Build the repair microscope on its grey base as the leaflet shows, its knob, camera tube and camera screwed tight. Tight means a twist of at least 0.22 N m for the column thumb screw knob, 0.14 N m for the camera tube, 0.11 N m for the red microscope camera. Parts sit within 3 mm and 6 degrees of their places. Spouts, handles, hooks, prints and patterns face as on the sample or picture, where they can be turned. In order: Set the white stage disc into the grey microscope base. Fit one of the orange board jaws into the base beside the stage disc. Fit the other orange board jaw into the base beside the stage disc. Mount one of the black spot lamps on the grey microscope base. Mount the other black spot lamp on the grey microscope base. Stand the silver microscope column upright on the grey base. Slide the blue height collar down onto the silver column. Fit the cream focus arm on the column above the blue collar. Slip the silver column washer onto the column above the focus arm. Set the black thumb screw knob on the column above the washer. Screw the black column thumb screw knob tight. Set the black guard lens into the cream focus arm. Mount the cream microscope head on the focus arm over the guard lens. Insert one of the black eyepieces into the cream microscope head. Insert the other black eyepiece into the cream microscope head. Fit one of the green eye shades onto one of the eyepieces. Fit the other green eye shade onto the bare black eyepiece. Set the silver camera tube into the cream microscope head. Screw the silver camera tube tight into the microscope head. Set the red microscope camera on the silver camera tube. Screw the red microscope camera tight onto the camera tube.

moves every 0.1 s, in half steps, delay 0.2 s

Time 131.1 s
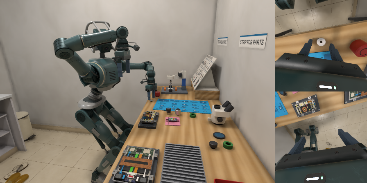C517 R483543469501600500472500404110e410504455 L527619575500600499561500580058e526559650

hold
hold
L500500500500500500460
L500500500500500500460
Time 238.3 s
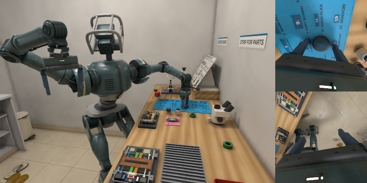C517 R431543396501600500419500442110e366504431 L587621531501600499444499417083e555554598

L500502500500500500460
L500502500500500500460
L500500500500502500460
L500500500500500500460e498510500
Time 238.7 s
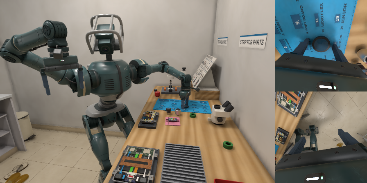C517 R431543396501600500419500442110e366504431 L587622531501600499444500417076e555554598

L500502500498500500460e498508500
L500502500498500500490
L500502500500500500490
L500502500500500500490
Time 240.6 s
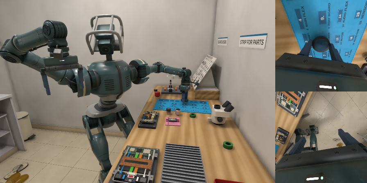C517 R431543396501600500419500442110e366505431 L591615548500600499443499418057e543556606

L501500504
hold
L500500500
hold
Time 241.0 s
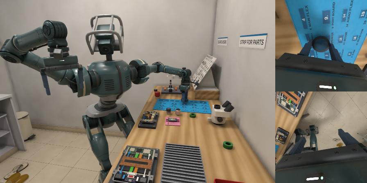C517 R431543396501600500419500442110e366505431 L592616550500600500443500418057e543556607

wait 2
L500514500
L500528500
L500528500
L500520500498500498500e500508498
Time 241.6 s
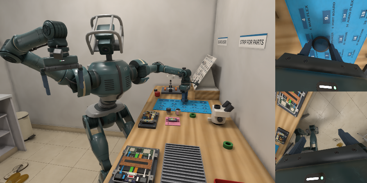C517 R431543396501600500419500442110e366505431 L592617550500600500443500418057e543556606

L500514500
L500512500
hold
hold
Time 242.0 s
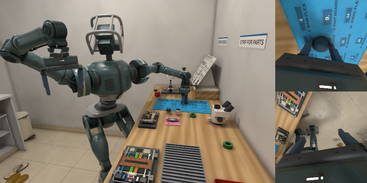C517 R431543396501600500419500442110e366504431 L592622550500600499443499418057e542557607

hold
L500502500
hold
hold
L500502500500500502518
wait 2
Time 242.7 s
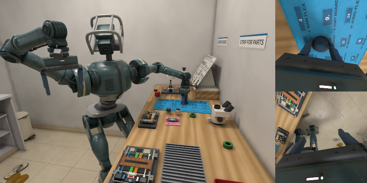C517 R431543396501600500419500442110e366505431 L592622550500600499443499418057e542557606

hold
hold
L500502502
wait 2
L501490504
L501474504
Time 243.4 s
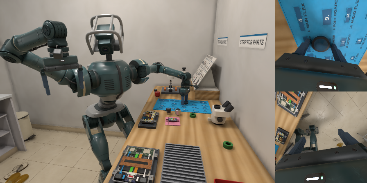C517 R431543396501600500419500442110e366504431 L592622550500600499443499418074e543557606

L500456502500500498500
L500446500500500498508
L500454500e498502500
L500468500502500502500e502506500
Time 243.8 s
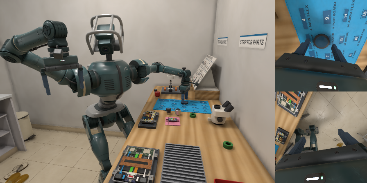C517 R431543396501600500419500442110e366504431 L592615551501600499443500418075e542556607

L500480498
L500488498
hold
L500498500
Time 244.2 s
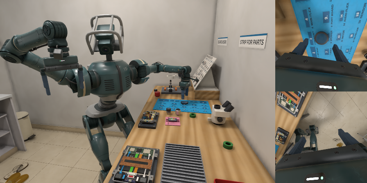C517 R431543396501600500419500442110e366505431 L592609550500600500444500417083e542557607

hold
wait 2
L502522500498500498500
L502542500
L500552500
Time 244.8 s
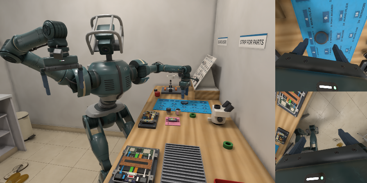C517 R431543396501600500419500442110e366505431 L592609550500600500444500417083e542557607

L500550500
L500542500e500506500
L500530500
hold
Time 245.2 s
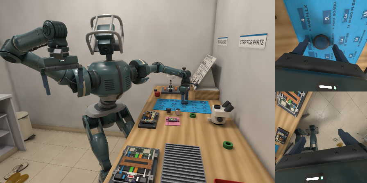C517 R431543396501600500419500442110e366505431 L592619550500600499444500417083e542556607

L500504500
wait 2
L500502500500500500460
L500502500500500500460
L500502500500500500460
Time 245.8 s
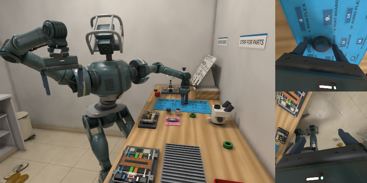C517 R431543396501600500419500442110e366504431 L592622550501600499444500417082e542557607

L500502500500500500460
L500502500500500500460
L500502500500500500490
L500502500500500500490
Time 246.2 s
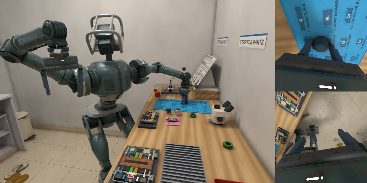C517 R431543396501600500419500442110e366504431 L592622550501600499444500417057e542557607

L500502500500500500490
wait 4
L500484500
L499466496
L494456479
L489460459
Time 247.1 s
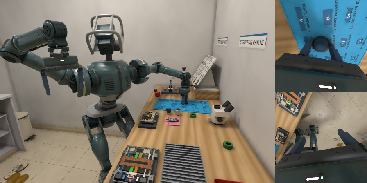C517 R431543396501600500419500442110e366504431 L592621550501600499444500417057e542557607

L484482434502500502500
L479504421504500501500e557496461
L482512432e550498463
L489508457500500502500e531502473
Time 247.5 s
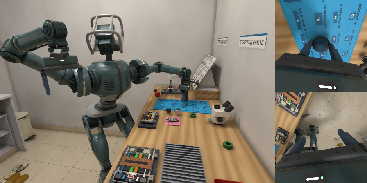C517 R431543396501600500419500442110e366504431 L590614542501600500444500417057e547555604

L493502477e516500487
L497502486500500500500
hold
L499500496
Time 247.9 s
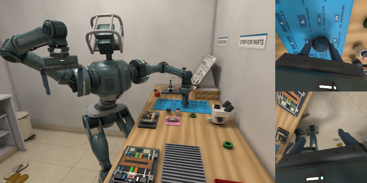C517 R431543396501600500419500442110e366504431 L587615532500600501444501417057e555555598

hold
hold
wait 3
L500514500
L500528500
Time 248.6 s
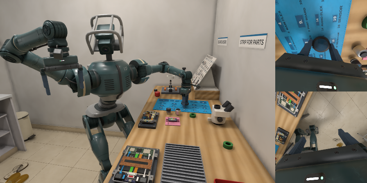C517 R431543396501600500419500442110e366504431 L587616531500600502444501417057e555555598

L500528500500500498500
L500520500498500498500
L500514500
L500510502
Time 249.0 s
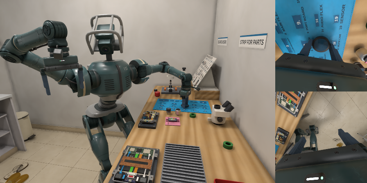C517 R432543396501600500419500442110e366504431 L587620531501600501444501417057e556555597

L500506500
hold
L500502500
hold
hold
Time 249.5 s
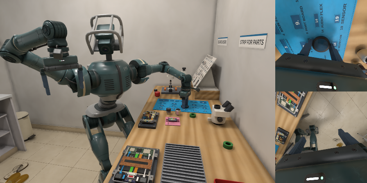C517 R431543396501600500419500442110e366504431 L587622531501600501444501417057e556554597

L500502500500500500518
hold
hold
hold
hold
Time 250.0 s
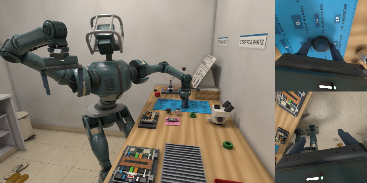C517 R431543396501600500419500442110e366504431 L587622531501600501444501417070e556554598

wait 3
L500490498
L497474496
L500456498
L500446500500500502508
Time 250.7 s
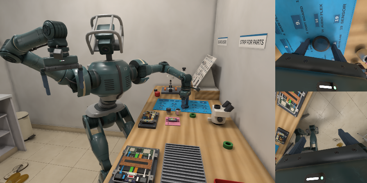C517 R431543396501600500419500442110e366504431 L587620530501600501444501417075e556554598

L500452500
L500466500
L500482500
L500490500498500500500
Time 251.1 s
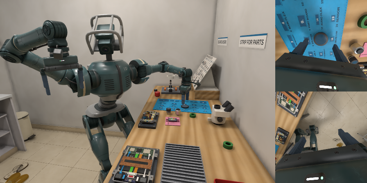C517 R431543396501600500419500442110e366504431 L587611530500600501444501417083e555554598

hold
L500498500
hold
hold
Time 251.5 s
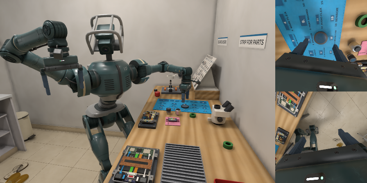C517 R431543396501600500419500442110e366504431 L587608530500600500444500417083e555555598

L500520502e498508500
L501542504
L502552502
L500550500500500498500
L500540500
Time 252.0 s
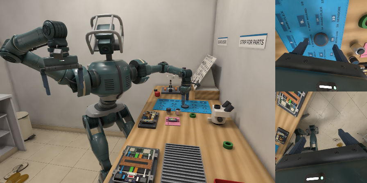C517 R431543396501600500419500442110e366504431 L587614531500600500444500417083e554555598

L500528500
L500516500
hold
hold
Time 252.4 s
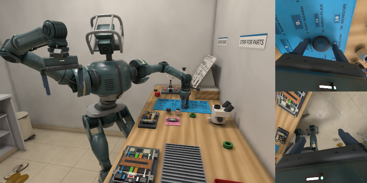C517 R431543396501600500419500442110e366504431 L587622531501600500444500417083e555555598

L500500500500500500460
L500500500500500500460
L500500500500500500460
L500500500500500500460
L500500500500500500460
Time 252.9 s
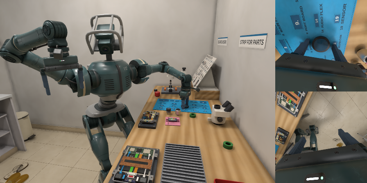C517 R431543396501600500419500442110e366504431 L587622531501600499444500417072e555554598

L500500500500500500490
L500500500500500500490
L500500500500500500490
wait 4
L500482500
L501464504
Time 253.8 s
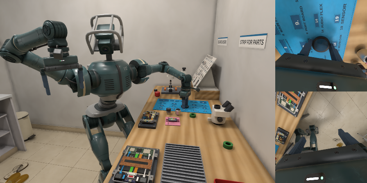C517 R431543396501600500419500442110e366504431 L587622531501600499444500417057e555554598

L506456519
L510460539500500502500e473512520
L517482564
L521504579
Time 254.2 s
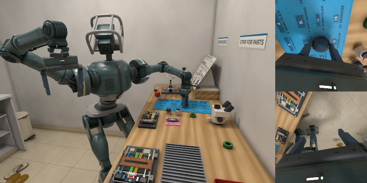C517 R431543396501600500419500442110e366504431 L588616532501600499443500418057e553555599

L519512570502500502500
L511508545
L507504523
L505502513
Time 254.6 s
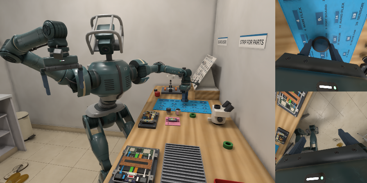C517 R431543396501600500419500442110e366504431 L591615546499600500444499417057e545556605

hold
L500502502
hold
hold
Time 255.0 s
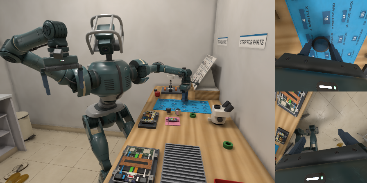C517 R431543396501600500419500442110e366504431 L592615550499600500444500417057e543556606

hold
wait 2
L500514500500500498500
L500526500e498508500
L500528500
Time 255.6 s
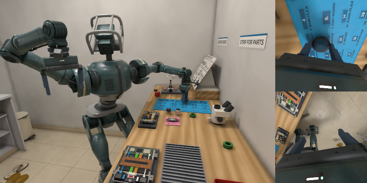C517 R431543396501600500419500442110e366504431 L592616550499600500444500417057e543556606

L500520500498500498500
L500516500
L500510500
L500506500
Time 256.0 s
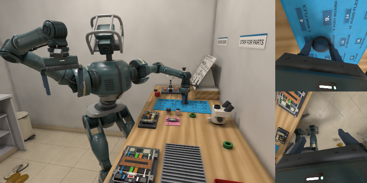C517 R432543396501600500419500442110e366504431 L592621550500600499444500417057e543557606

hold
hold
L500500500
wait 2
L500500500500500500518
hold
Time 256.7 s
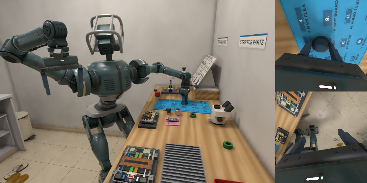C517 R431543396501600500419500442110e366504431 L592622550501600499444500417057e543557606

hold
hold
hold
hold
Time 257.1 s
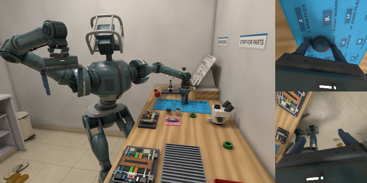C517 R431543396501600500419500442110e366504431 L592622550501600499444500417074e543557606

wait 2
L500488500
L500472500500500502500
L498456500
L500448500500500500508
L500454500e498504500
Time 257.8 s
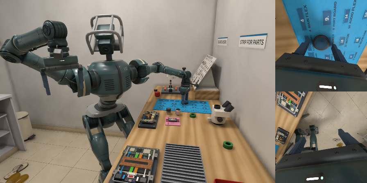C517 R431543396501600500419500442110e366504431 L592618550500600499444499417075e543556606

L500466500e502506498
L500480500502500502500
L500490500
L500496500
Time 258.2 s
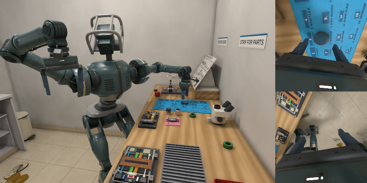C517 R431543396501600500419500442110e366504431 L592609550500600500444500417083e542557607

hold
L500498500
hold
hold
hold
